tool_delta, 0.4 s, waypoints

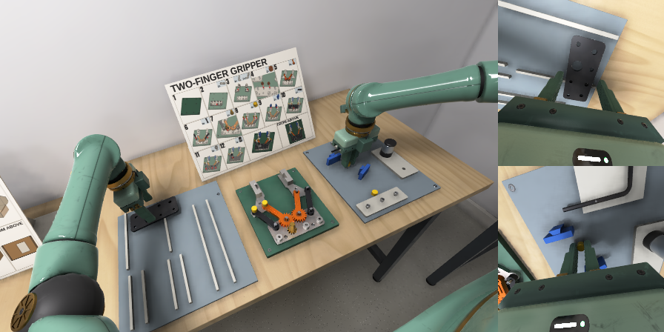R 246 534 505, 0 100 1, 93 0 37, 14. L -326 513 366, 10 99 4, -39 0 92, 64. Base. Camera 556, -7 72 69, 99 10 0

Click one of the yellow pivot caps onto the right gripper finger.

R500499489500500500487 L500500500 B500500500
